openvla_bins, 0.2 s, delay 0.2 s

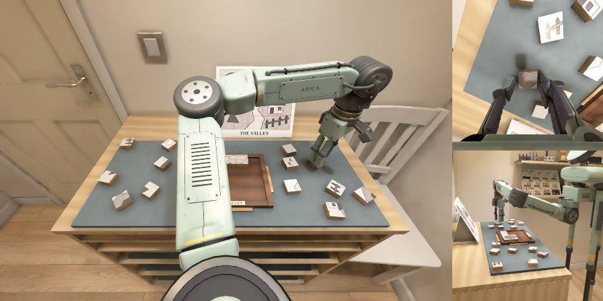R 303 13 558, 0 71 70, -85 37 -38, 46. Base. Head 0 45. Camera 467, 0 -71 -70

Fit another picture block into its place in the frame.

129 132 132 128 128 128 66 128 128 128 128 128
